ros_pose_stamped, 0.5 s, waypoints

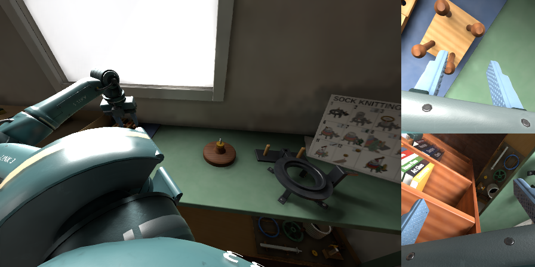R 398 -257 406, 0 0 -100, 0 100 0, 110. L 140 663 165, 10 21 -97, 91 -42 1, 51. Base. Head 52 36. Camera 83 69 478, 50 64 -59, 79 -61 0
right_pose: {position: {x: 0.3982, y: -0.2569, z: 0.4057}, orientation: {x: 0.000, y: -1.000, z: 0.000, w: 0.000}}
right_gripper: {position: 0.1100}
left_pose: {position: {x: 0.1403, y: 0.6631, z: 0.1654}, orientation: {x: -0.837, y: -0.534, z: -0.100, w: 0.060}}
left_gripper: {position: 0.0511}
base: {forward: 0.0000, left: 0.0000, turn_left: 0.000}
head: {pan: 0.912, tilt: 0.630}

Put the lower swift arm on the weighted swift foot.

right_pose: {position: {x: 0.3984, y: -0.2570, z: 0.4054}, orientation: {x: 0.000, y: -1.000, z: 0.000, w: 0.000}}
left_pose: {position: {x: 0.0367, y: 0.7366, z: 0.1367}, orientation: {x: -0.891, y: -0.425, z: -0.144, w: 0.067}}
